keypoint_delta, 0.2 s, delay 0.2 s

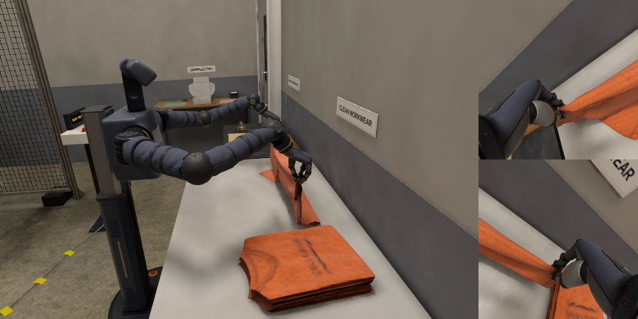R 201 475 1019, 0 100 0, 100 0 6, 1, tips 16 34 125, 22 49 125, 7 51 126, -13 47 122, -28 49 110. L 169 475 1634, 1 100 0, -100 1 -5, 0, tips 16 -37 126, 23 -52 126, 3 -51 125, -13 -47 122, -28 -49 109. Base. Camera 1499, -2 36 93, 100 5 0

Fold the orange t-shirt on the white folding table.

R479519499504499501495499500t503534485i496482492m499489494r500500500l500501500 L479519499500500500500500500t503463483i496520491m502509495r500500500 B500500500
